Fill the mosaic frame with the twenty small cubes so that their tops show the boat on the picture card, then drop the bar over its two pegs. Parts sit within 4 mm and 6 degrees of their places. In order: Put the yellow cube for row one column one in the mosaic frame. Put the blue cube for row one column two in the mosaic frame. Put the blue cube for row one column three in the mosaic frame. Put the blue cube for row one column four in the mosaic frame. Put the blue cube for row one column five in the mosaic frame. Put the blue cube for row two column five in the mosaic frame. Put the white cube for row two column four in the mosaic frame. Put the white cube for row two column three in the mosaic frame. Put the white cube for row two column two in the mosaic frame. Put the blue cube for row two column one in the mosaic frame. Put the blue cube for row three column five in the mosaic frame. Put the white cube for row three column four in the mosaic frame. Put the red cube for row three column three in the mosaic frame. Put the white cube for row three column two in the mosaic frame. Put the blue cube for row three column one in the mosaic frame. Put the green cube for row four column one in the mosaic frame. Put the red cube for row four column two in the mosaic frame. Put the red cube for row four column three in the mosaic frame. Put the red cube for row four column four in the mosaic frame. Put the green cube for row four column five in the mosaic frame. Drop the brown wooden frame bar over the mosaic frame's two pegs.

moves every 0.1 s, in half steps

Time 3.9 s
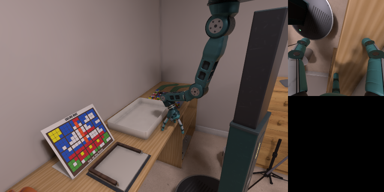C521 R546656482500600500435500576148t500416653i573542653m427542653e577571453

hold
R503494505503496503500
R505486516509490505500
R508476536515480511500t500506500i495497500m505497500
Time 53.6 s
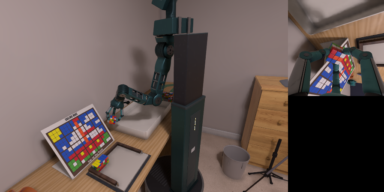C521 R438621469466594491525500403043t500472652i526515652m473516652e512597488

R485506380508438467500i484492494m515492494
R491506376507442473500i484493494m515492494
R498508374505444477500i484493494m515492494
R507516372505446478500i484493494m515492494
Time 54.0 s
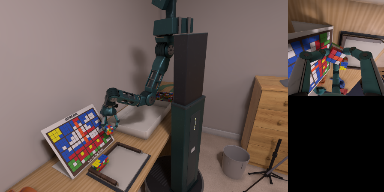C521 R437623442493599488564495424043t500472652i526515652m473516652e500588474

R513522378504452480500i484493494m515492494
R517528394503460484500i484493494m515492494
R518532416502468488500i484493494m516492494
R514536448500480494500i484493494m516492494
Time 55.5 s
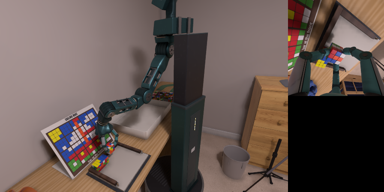C521 R441634415511599492586486451043t500472652i526515652m473516652e495578460

R499534497i484493494m516493494
R497540495i484493494m516493494
R496538492i484493494m516493494
R498534493i484493494m516493494
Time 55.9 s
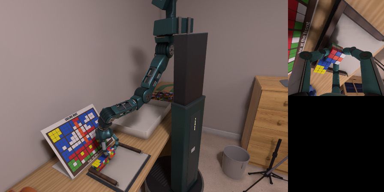C521 R441642414512599492586486451043t500472652i526515652m473516652e494576459

R499526496t500508497i488495496m512494496
R498516499t500503499i496498499m504498499
R498508499t500499500i501500500m499500500
Rt500499500
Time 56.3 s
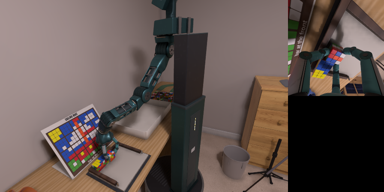C521 R440646414512599492586486451046t500471652i528516652m472516652e493575457

R500496500t500498500i501501500m499501500
R500474500t500498500i502501500m498501500
R505454497t500496500i503502500m497502500
R529464488t500497500m498501500
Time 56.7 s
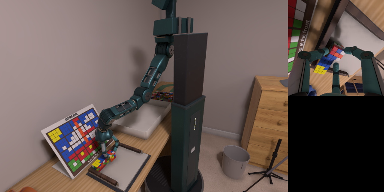C521 R441641413511599492586486451051t500468652i530517652m470517652e494576458

R553486477t500497500i501501500
R563496472t500498500
R562500471t500498500
R549508478
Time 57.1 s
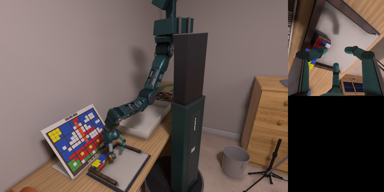C521 R453639408511599492586487451055t500464652i531518652m469518652e501579457

R532514485
R514524494
R503528499
R485518508
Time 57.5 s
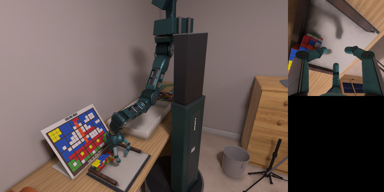C521 R457644406511599492586486451055t500464652i531518652m469518652e503580456

R473506512
R478500510
hold
hold
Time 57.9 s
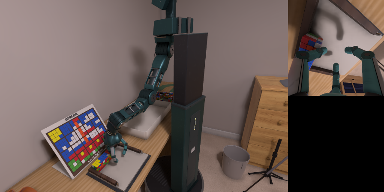C521 R453644408512599492586486451055t500464652i531518652m469518652e501579457

hold
hold
R502478501
R503456505
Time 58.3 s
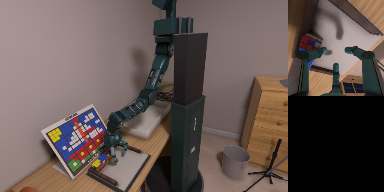C521 R453642408511599492586486451055t500464652i531518652m469518652e501579457

R499450531502504501500
R493454563502508501500
R491464596502512501500
R494478620502516501500
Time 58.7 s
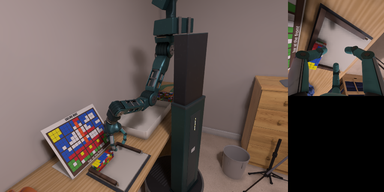C521 R452633420510599492583487446055t500464652i531518652m469518652e503585465

R501490630502520501500
R505498630502522501500
R512500628502522501500
R516500629502524501500
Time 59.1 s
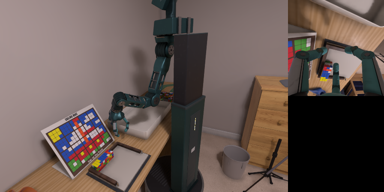C521 R453631448508599491574488433055t500464652i531518652m469518652e509595482

R520502628502526501500
R527502628502528501500
R532500625502528501500
R536500625502532501500
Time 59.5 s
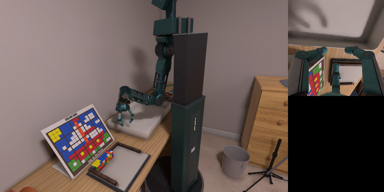C521 R459631476505599490558489420055t500464652i531518652m469518652e520600495

R542500620502534501500
R546500619502536501500
R553502617502538501500
R560502615504542501500
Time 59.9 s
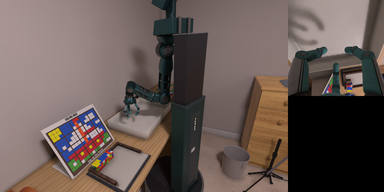C521 R469631502502599489535489407055t500464652i531518652m469518652e533601503

R568500611504544501500
R573500607504546499500
R578502600505548497500
R583502595505550497500
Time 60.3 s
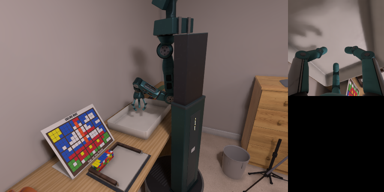C521 R485631526498600490501491400055t500464652i531518652m469518652e545601501

R591502592507552498500
R596502587508554496500
R600502582506554494500
R601502578504554493500
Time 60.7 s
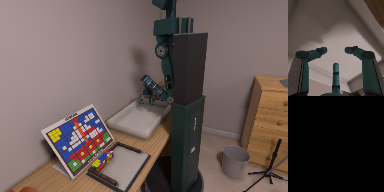C521 R506631545497600495461494408055t500464652i531518652m469518652e547600493

R604502575504552493500
R607500574504550493500
R610500570504550495500
R611502567504546495500
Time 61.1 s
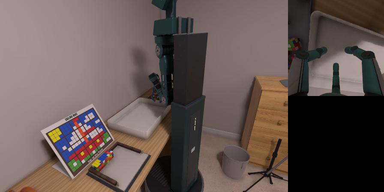C521 R530631560498600497429497429055t500464652i531518652m469518652e539601493

R617504562502544494500
R618506558502542494500
R620512551503540497500
R620520544503538497500
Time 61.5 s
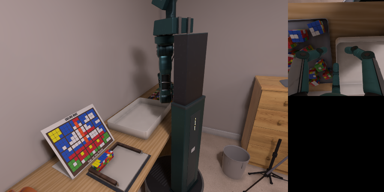C521 R555633571499600498411498455055t500464652i531518652m469518652e535601504

R607526532503532497500
R587530523503524497500
R555534513501516496500
R527534507501508498500
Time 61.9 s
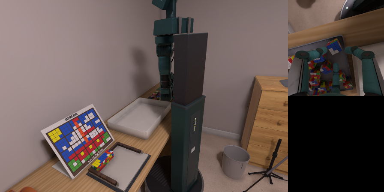C521 R574639576500600499404500473055t500464652i531518652m469518652e538601512

R510522503
hold
hold
R499500502
hold
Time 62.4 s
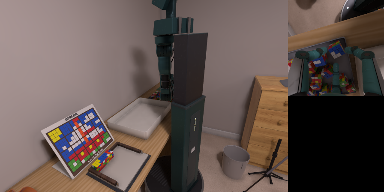C521 R575642576500600499403500474055t500464652i531518652m469518652e538601512

hold
R499512502500502500500
R499524502
R499528502
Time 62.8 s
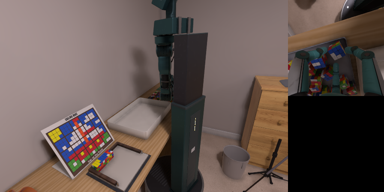C521 R575644577500600499403500475055t500464652i531518652m469518652e538601511

R500526500t500502500i498499500m502499500
R500518500t500504500i496497500m504498500
R502510501t500504500
Rt500504500i496497500m504498500
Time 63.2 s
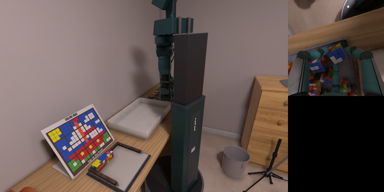C521 R576648577500600499403500475049t500467652i528516653m471516652e538601511

Rt500501500i499499500m501500500
Rt500505499i493496498m507496498
Rt500510497i486492495m513492495
R500496500t500513495i483490492m517490493
R498478499i484491493
R498456499
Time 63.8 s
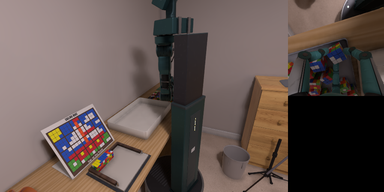C521 R575647577500600499403500475044t500469652i526515652m473516652e538601511

R498440499i486492494
R492432500499496502500t500511496
R466432500496484507500
R437434499492472512500
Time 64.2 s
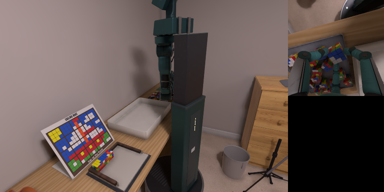C521 R572633577498600499405498470044t500469652i526515652m473516652e538601514

R409440495490460518500
R388448490489452522500
R377468484489450522500
R375488484494454519500
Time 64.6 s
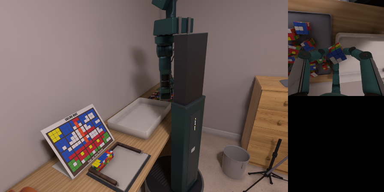C521 R549622574487599489421483441044t500469652i526515652m473516652e537600517

R376498486503466516500
R375500490512478514500
R375502496521494513500
R376500501525510514500
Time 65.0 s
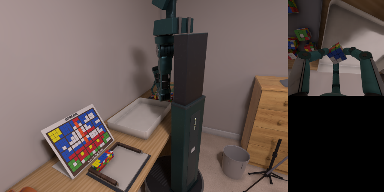C521 R522621573480598494434482427044t500469652i526515652m473516652e533601511

R375498503527522521500
R375496503526532529500
R377494497522540536500
R377494493514544542500
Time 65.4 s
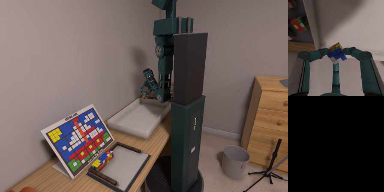C521 R498620574466593515425483437044t500469652i526515652m473516652e533601507

R377494484503546549500
R379494477496548553500
R382494467484546556500
R387494458474544555500
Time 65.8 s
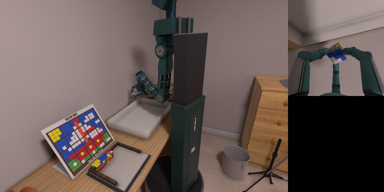C521 R468618569441574533419450468044t500469652i526515652m473515652e530601507

R395496448465542552500
R400498439457538549500m515490493
R409500429448536544500m515490493
R418500420440536536500m515490494
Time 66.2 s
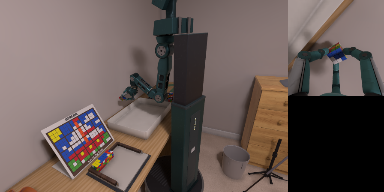C521 R446617556427560533440421510044t500469652i526515652m473515652e526601508

R430500411437536526500m515490494
R440502404434534517500m514490494
R452502399433536506500m515490494
R466504395436538497500m514490494
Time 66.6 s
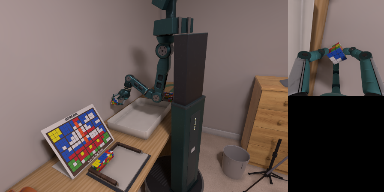C521 R432617535427564525460431560044t500469652i526515652m473515652e521600509

R479508388440542485500m514490494
R492510384443544474500m514490494
R504508382453546464500m514490494
R513510378463546457500m514489494
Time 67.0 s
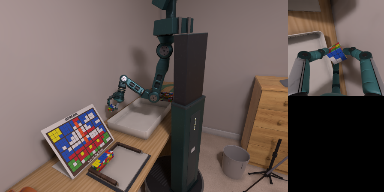C521 R431619510447583517477467592044t500469652i526515652m473515652e513598507

R518510378473544452500m514489494
R524510378484540451500m514489494
R526508378493534456500m514489494
R526506378497526463500m514489494
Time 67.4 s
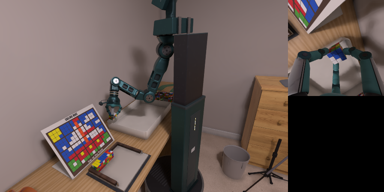C521 R436622483484597516498483599044t500469652i526515652m473515652e502595499

R522502377498518474500m514489494
R520500378497510482500m514489494
R517502380493504489500m514489494
R515506379489500494500m514489494
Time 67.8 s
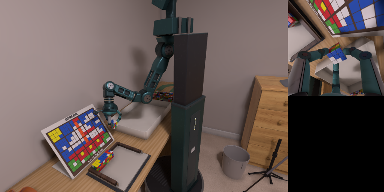C521 R441622456501599515505485599044t500469652i526515652m473515652e497591488

R517514380485498500500m514489494
R520522385482496503500m514489494
R519528401484496503500m514489494
R516530421486496504500m514489494
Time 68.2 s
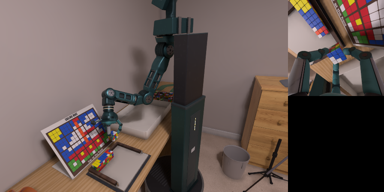C521 R445626433501600506503494600044t500469652i526515652m473515652e498589479

R511534451489498503500m514489494
R507534479493498502500m514489494
R502522494m514489494
Rm514489494
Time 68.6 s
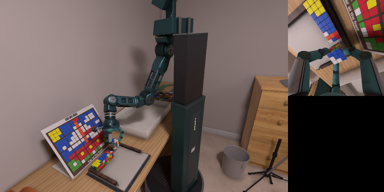C521 R447633424500600500501500600044t500469652i526515652m473515652e500590478

Rm514489494
Rm514488494
Rm514488494
Rm514488494
Rm514488494
Rm514488494
R500502500m514488494
R502518501m514488494
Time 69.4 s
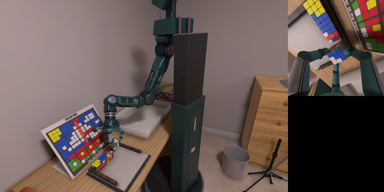C521 R447633424499600500501500600044t500469652i526515652m473515652e500590479

R501534503500498500500m514488494
R501540498m514488494
R495540494m514488494
R495534494m514488494
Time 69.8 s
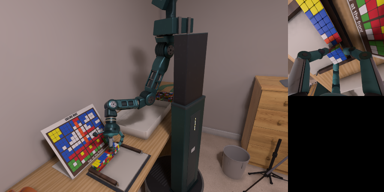C521 R447640424500600500500500600044t500469652i526515652m473515652e500590479

R499526496t500509497i489494496m510491495
R501516498t500503499i496498499m504497499
R500508500t500499500i501500500m499500500
Rt500499500
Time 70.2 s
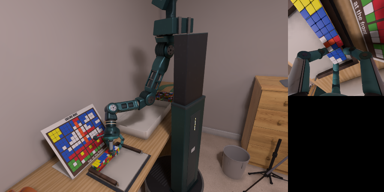C521 R446646423499600500500500600047t500468652i527515652m472516652e500590479

R500496500t500498500i501501500m499501500
R500480500t500498500i502501500m498501500
R505466497t500498500
R526472489t500499500i502501500
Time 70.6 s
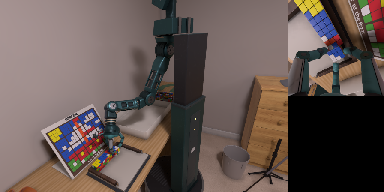C521 R446642423499600500500500600051t500465652i528516652m470517652e500590479

R551488478t500499500i502501500
R561498473i502501500m499501500
R559500472i502501500
R545508478t500499500
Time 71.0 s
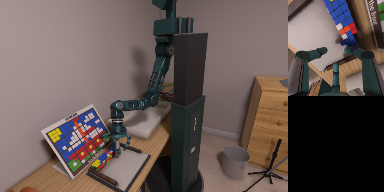C521 R457640418499600500500500600054t500465652i530517652m469518652e507593478

R530514486
R514524494
R503528499
R487520507
